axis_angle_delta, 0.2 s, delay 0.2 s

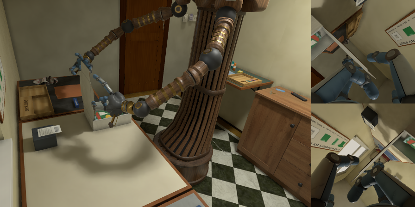R 892 -225 1026, 49 85 -17, -87 50 0, 37, tips 0 -27 177, -26 0 114, 0 30 179, -140 0 161. L 891 216 1027, 49 -85 -18, 87 50 0, 36, tips 0 27 177, -26 0 113, 0 -29 179, -139 0 161. Base. Camera 1173 1208 1568, -49 -74 -47, -86 51 9

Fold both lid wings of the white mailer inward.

right position: 0.0 1.6 -0.1; gripper: 3.8; thumb: 0.0 0.0 0.0; index: 0.1 0.0 0.0; middle: 0.0 0.1 0.0; ring: 0.0 0.0 0.0
left position: 0.1 -1.5 -0.1; gripper: 3.7; thumb: 0.0 0.0 0.0; index: 0.0 0.0 0.0; middle: 0.0 0.0 0.0; ring: -0.1 0.0 -0.1
base: 0.0 0.0 0.0
